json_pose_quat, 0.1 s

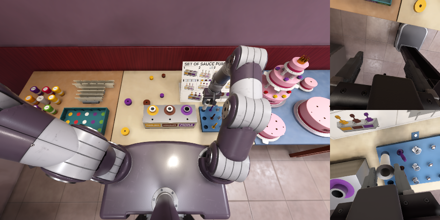R 463 -279 136, 0 0 -100, 1 -100 0, 39. L 140 415 318, 0 0 -100, 1 -100 0, 94. Base. Head 0 62. Camera 7 0 882, 47 0 -88, 0 -100 0
{"right": {"position": [0.463, -0.279, 0.136], "rotation": [0.002, 1.000, 0.004, 0.001], "gripper": 0.039}, "left": {"position": [0.140, 0.415, 0.318], "rotation": [0.002, 1.000, 0.004, 0.000], "gripper": 0.094}, "base": [0.000, 0.000, 0.000], "head": [0.000, 1.081]}

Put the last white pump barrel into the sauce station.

{"right": {"position": [0.457, -0.264, 0.178], "rotation": [0.001, 1.000, 0.005, -0.001], "gripper": 0.035}}
